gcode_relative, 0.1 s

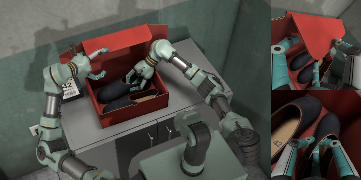R 610 -39 50, -7 68 -73, 100 10 -1, 2, tips 0 -12 145, 4 5 142, -6 4 142. L 635 86 273, 43 -80 -41, -18 -53 83, 103, tips 0 59 147, 56 -27 146, -50 -29 147. Base. Camera -324 308 1302, 57 -23 -79, -40 -92 -2

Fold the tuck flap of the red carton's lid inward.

T1 G91 G1 X0.0 Y0.0 Z0.0 A0.0 B0.0 C0.0 S13.3
T2 G91 G1 X-0.4 Y-0.2 Z0.4 A0.0 B0.0 C0.0 S102.2
T2 M100 (index) -1.6 -0.5 0.9
T2 M100 (middle) 1.3 0.2 0.0
